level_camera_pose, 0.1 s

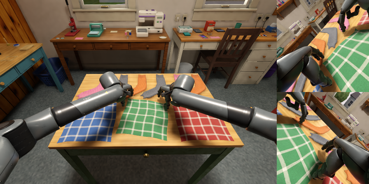R 149 531 529, 0 100 1, -27 -1 96, 82, tips 17 -2 124, 28 96 126, 6 98 125, -13 40 67. L -68 529 541, 1 100 1, -38 1 -92, 76, tips 17 -2 124, 28 -92 124, 6 -98 124, -13 -40 67. Base. Head -5 41. Camera 688, 0 66 75, 100 0 0
R537633382500600501473499596082t500500500i500500500m500500500r500500500 L483632385501600501462501408076t500500500i500500500m500500500r500500500 B500500500 E500500

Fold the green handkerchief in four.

R537633382500600501477499597064t500511500i499491499m500489500 L483632386501600501463502407055t500487500i499513500m500512500
